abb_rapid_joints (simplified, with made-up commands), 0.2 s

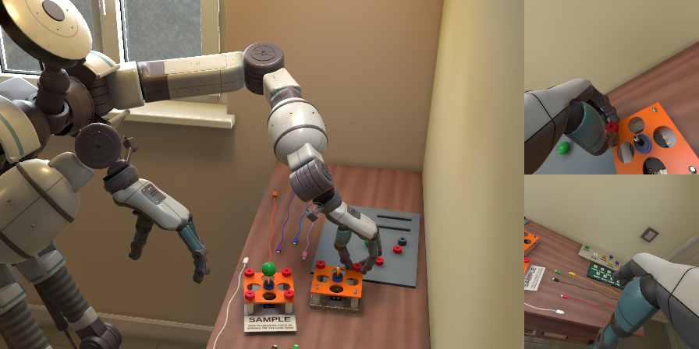R joints 83 65 -30 126 -112 98 -135, 618 -330 319, 0 0 -100, 100 0 0, 119, tips 21 -14 152, 30 130 154, 6 130 155. L joints 124 36 -115 94 56 -67 90, 853 165 71, 1 2 -100, -94 -34 -1, 13, tips 20 -43 152, 34 -77 154, 9 -76 154. Torso joints 465. Base. Camera 1216 -1279 1059, -35 82 -45, 92 40 1
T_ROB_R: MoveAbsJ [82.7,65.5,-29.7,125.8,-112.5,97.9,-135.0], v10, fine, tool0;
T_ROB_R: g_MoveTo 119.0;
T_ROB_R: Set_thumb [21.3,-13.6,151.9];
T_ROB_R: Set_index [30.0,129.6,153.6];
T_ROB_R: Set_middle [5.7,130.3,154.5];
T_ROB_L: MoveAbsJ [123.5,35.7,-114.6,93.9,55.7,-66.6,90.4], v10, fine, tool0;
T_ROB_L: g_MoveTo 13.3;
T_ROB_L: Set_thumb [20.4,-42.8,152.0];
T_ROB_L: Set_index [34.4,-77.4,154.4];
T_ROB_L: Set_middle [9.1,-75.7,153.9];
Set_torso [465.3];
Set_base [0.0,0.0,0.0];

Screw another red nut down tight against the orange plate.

T_ROB_R: MoveAbsJ [82.3,65.7,-29.8,125.9,-112.5,97.6,-135.0], v10, fine, tool0;
T_ROB_L: MoveAbsJ [124.4,40.0,-116.1,94.4,59.7,-49.3,67.4], v100, fine, tool0;
T_ROB_L: g_MoveTo 0.1;
T_ROB_L: Set_thumb [24.1,-64.4,144.1];
T_ROB_L: Set_index [32.0,-64.4,150.4];
T_ROB_L: Set_middle [7.9,-63.6,148.9];
Set_torso [466.6];
Set_base [-0.1,0.0,0.0];
